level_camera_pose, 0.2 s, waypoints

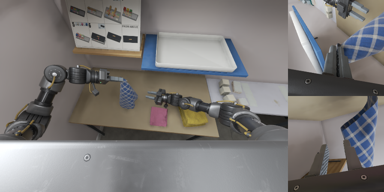R 32 712 422, -88 29 37, -38 2 -93, 30. L -131 493 390, 87 44 23, -49 79 36, 2. Base. Head 0 60. Camera 1620, 0 87 50, 100 0 0
R508678355412529537462502407030 L467623348587544523451579536002 B500500500 E500500

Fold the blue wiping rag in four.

L467623347589544510456579542005
